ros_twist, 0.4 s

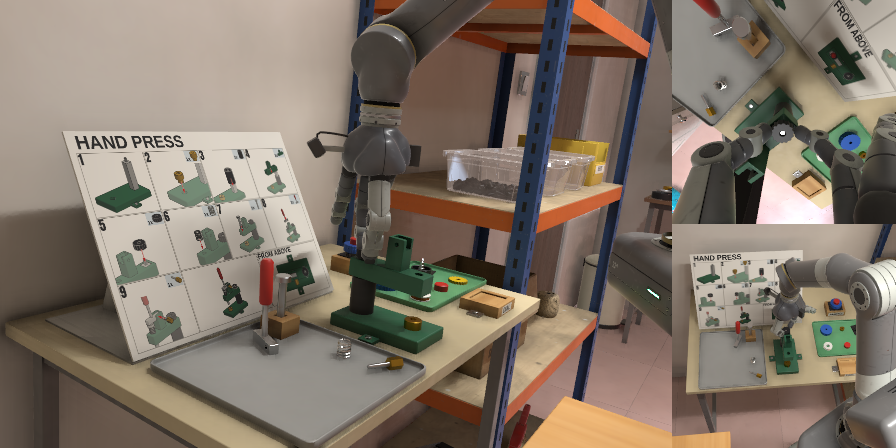R 514 -80 128, 0 0 -100, 22 -98 0, 30, tips 0 -28 176, 30 121 160, 0 24 179, -30 125 157. Camera 508 816 343, 6 -98 -21, -99 -8 9

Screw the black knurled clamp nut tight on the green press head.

twist: {linear: {x: -0.003, y: 0.000, z: 0.000}, angular: {x: 0.01, y: 0.00, z: -1.66}}
gripper: {position: 0.011}
thumb: {thumb_x: 0.000, thumb_y: 0.028, thumb_z: -0.011}
index: {index_x: 0.000, index_y: -0.024, index_z: 0.020}
middle: {middle_x: 0.000, middle_y: -0.048, middle_z: -0.022}
ring: {ring_x: 0.000, ring_y: -0.021, ring_z: 0.017}
